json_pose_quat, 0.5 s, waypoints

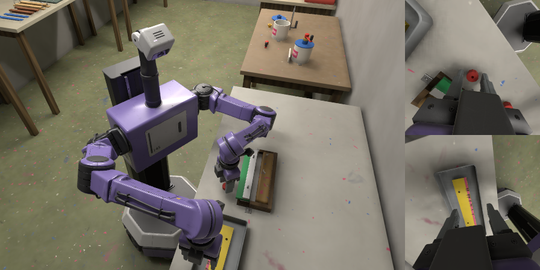R 610 -240 135, 0 0 -100, -87 -50 0, 64. L 439 36 27, 0 0 -100, -93 37 0, 40. Base. Camera 822 -431 871, -53 48 -70, 66 75 1
{"right": {"position": [0.610, -0.240, 0.135], "rotation": [0.000, 0.865, -0.502, 0.001], "gripper": 0.064}, "left": {"position": [0.439, 0.036, 0.027], "rotation": [0.001, -0.563, 0.827, -0.001], "gripper": 0.040}, "base": [0.000, 0.000, 0.000]}

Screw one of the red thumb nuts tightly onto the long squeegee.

{"left": {"position": [0.439, 0.036, 0.016], "rotation": [0.001, -0.562, 0.827, -0.001]}}
